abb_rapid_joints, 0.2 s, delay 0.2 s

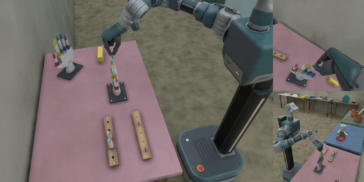R joints 97 59 -80 110 64 -79 59, 582 -202 277, 10 4 -99, 99 -11 10, 0, tips 16 39 124, 16 53 126, 7 45 63, -10 43 56, -22 41 51. Torso joints 675. Base. Camera 638 562 856, -14 -65 -74, -97 24 -4
MoveAbsJ [96.7,58.7,-79.6,110.3,63.9,-78.7,59.1], vmax, fine, tool0;
g_MoveTo 0.0;
Set_thumb [15.8,39.5,124.2];
Set_index [16.3,53.2,125.7];
Set_middle [6.7,45.4,62.5];
Set_ring [-10.3,43.0,55.7];
Set_little [-21.9,41.4,51.3];
Set_torso [675.3];
Set_base [0.0,0.0,0.0];

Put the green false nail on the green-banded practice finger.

MoveAbsJ [95.5,59.1,-80.0,110.9,62.7,-77.8,59.7], vmax, fine, tool0;
Set_thumb [16.3,51.4,120.2];
Set_index [18.6,40.2,120.8];
Set_middle [6.7,45.4,62.4];
Set_ring [-10.6,42.5,55.9];
Set_little [-21.4,41.4,51.4];
Set_base [0.0,-0.2,0.0];
